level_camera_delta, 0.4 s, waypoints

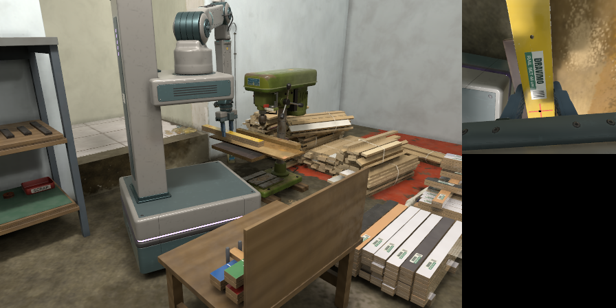R -24 475 1687, 4 100 -4, 75 -1 66, 40. Base. Camera 831, 0 33 94, 100 1 0

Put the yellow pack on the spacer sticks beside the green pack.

R585482376500513500490 B500500500
